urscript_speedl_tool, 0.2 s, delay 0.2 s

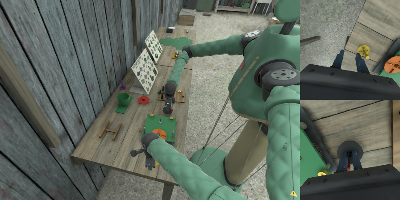R 158 894 923, 0 100 0, 25 0 97, 16. L 15 823 420, 0 100 1, 6 -1 100, 36. Base. Camera 944, 1 66 75, 100 -2 0

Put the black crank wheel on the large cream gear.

speedl(in_tool([0.035, -0.078, -0.064, -0.01, 0.00, -1.13]), a=5) # right
rq_move(255) # right
speedl(in_tool([0.001, -0.002, 0.001, 0.00, 0.00, 0.00]), a=5) # left
rq_move(171) # left
set_base([0.000, 0.000, 0.00])
